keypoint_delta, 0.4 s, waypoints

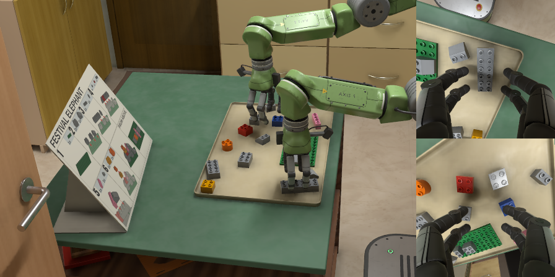R 106 934 1631, 6 100 -5, 61 0 79, 59, tips 19 -37 146, 18 38 146, -18 37 146, -18 -37 147. L 156 955 1334, 0 100 0, 0 0 -100, 59, tips 18 38 146, 18 -37 146, -18 -37 147, -18 38 147. Base. Camera 1762, -4 53 85, 100 7 0

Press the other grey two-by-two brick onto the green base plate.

R482517551524500490480500524t500499500i500500500m500500500r500500500 L501499501499500495499500504t500500500i500499500m500500500r500500499 B500500500
